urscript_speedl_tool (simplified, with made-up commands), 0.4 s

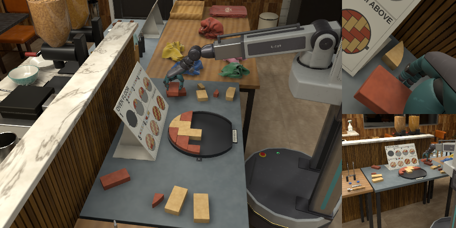R -3 871 1434, -1 100 0, -100 -1 6, 49, tips 15 15 122, 23 79 123, 6 79 123, -8 28 65, -17 31 57. Base. Camera 1745, -1 59 81, 100 2 0

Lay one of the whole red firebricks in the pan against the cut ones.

speedl(in_tool([0.084, -0.133, 0.034, 0.01, 0.00, 0.21]), a=5)
rq_move(159)
set_thumb([0.000, 0.000, 0.000])
set_index([0.000, 0.000, 0.000])
set_middle([0.000, 0.000, 0.000])
set_ring([0.000, 0.000, 0.000])
set_little([0.000, 0.000, 0.000])
set_base([0.000, 0.000, 0.000])
